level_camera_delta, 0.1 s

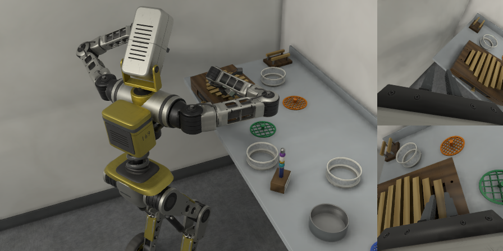R 146 1075 1613, 54 75 37, 40 15 -90, 21. L -196 925 1824, 45 74 50, 74 0 -67, 26. Base. Camera 1174, -5 61 79, 100 8 0

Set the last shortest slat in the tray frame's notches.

R500501499499500500515 L500500500 B500500500
